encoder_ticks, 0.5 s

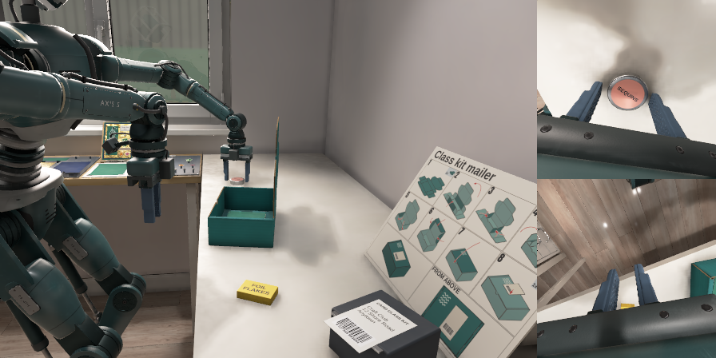R joints 91 68 -104 129 82 -80 68, 341 -260 144, 0 -1 -100, 11 99 -1, 24. L joints 85 54 -119 74 97 -57 -87, 494 403 22, 0 -1 -100, 96 -27 1, 68. Torso joints 388. Base. Camera 526 -1005 441, 6 96 -29, 100 -5 2
3079,2817,866,3515,2976,1135,2824,24,3020,2661,693,2891,3156,1394,1061,68,388,0,0,2048

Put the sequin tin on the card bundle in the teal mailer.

3079,2817,866,3515,2976,1135,2824,24,3002,2651,696,2876,3156,1407,1058,68,387,0,0,2048
